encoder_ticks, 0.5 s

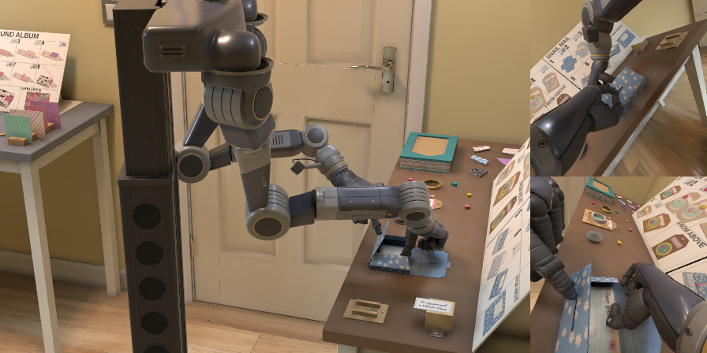R joints -55 25 57 76 17 -72 -48, 474 19 1, -13 19 -97, 69 72 5, 24, tips 18 20 106, 17 74 107, 6 44 74, -10 40 66, -22 39 60. L joints 17 -21 -12 114 38 -62 -61, 356 84 39, 17 -17 -97, -68 69 -24, 0, tips 32 -78 94, 29 -111 121, 5 -40 64, -10 -38 58, -22 -38 54. Torso joints 630. Base. Camera 100 -1560 857, 2 92 -38, 100 -2 -1
1425,2329,2695,2917,2246,1230,1503,24,18,20,106,17,74,107,6,44,74,-10,40,66,-22,39,60,2239,1804,1908,3343,2483,1337,1358,0,32,-78,94,29,-111,121,5,-40,64,-10,-38,58,-22,-38,54,630,0,0,2048

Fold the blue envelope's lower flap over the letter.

1424,2324,2698,2910,2253,1239,1497,24,17,20,109,17,74,107,6,44,74,-10,40,66,-21,39,59,2258,1819,1888,3284,2490,1370,1330,1,32,-78,94,29,-109,122,5,-40,64,-10,-38,58,-22,-38,54,629,0,0,2048
